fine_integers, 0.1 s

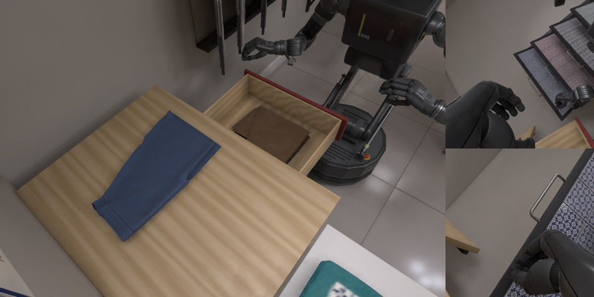R 408 -432 237, 55 -60 -57, 38 -43 82, 0, tips 15 44 124, 21 54 126, 4 51 125, -12 51 121, -27 53 109. L 424 170 377, 0 -82 -57, 0 57 -82, 43, tips 15 -18 124, 21 -76 126, 4 -76 125, -13 -76 122, -28 -79 110. Base. Camera 1296 251 1110, -41 -41 -81, -64 77 -6
40758,-43215,23735,20647,7976,4216,0,1466,4405,12351,2079,5424,12553,377,5139,12498,-1244,5093,12139,-2728,5282,10944,42404,17005,37693,-11,-27849,14521,4338,1508,-1771,12443,2130,-7595,12575,409,-7622,12548,-1274,-7648,12171,-2768,-7869,10957,0,0,0

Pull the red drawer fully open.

40207,-46082,23698,20647,7939,4173,0,1499,4700,12249,2093,5191,12519,383,5085,12478,-1245,5088,12140,-2728,5351,10939,42419,17032,37685,-17,-27852,14533,4351,1518,-1747,12444,2127,-7606,12575,412,-7590,12543,-1272,-7615,12172,-2765,-7886,10956,0,-1,1
